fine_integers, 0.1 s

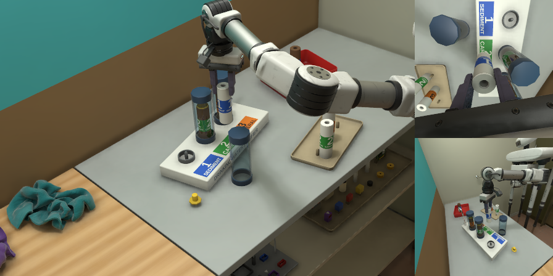R 738 235 1088, 1 0 -100, 89 46 0, 35. Base. Camera -278 1194 1949, 61 -53 -59, -70 -71 -8
73780,23527,108754,16212,26826,-8,3470,0,0,0

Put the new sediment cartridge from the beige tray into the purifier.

76285,28434,108654,15239,27327,101,0,-21,5,0
